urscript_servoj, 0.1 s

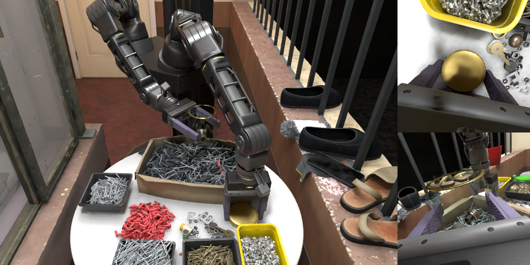R joints -41 88 21 80 132 40 -5, 282 518 868, -3 99 -12, 100 2 0, 89. L joints 47 61 -37 48 26 60 -24, 354 736 715, 0 0 -100, 73 -68 0, 85. Torso joints 528. Camera 870 1059 1397, -59 -58 -56, -70 71 1
servoj([-0.7163, 1.5305, 0.3635, 1.4026, 2.3003, 0.6919, -0.0899]) # right
rq_move(50) # right
servoj([0.8117, 1.0596, -0.6440, 0.8350, 0.4500, 1.0447, -0.4215]) # left
rq_move(58) # left
set_torso([0.528])

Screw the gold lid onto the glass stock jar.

servoj([-0.7161, 1.5294, 0.3636, 1.4038, 2.3007, 0.6923, -0.0902]) # right
rq_move(72) # right
servoj([0.8138, 1.0609, -0.6460, 0.8054, 0.4462, 1.0706, -0.4105]) # left
rq_move(88) # left
